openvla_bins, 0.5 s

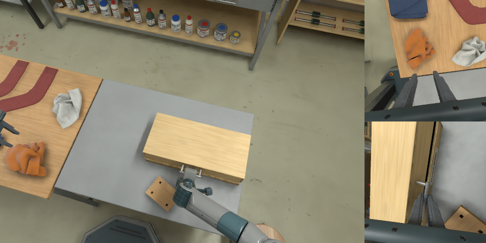R 39 238 1162, 12 -8 99, -22 97 11, 12. L -688 69 1038, -1 40 92, 25 -89 39, 44. Base. Camera 1265, 0 -40 -92

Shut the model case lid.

128 133 135 126 129 129 19 128 128 128 128 128 128 87 128 128 128
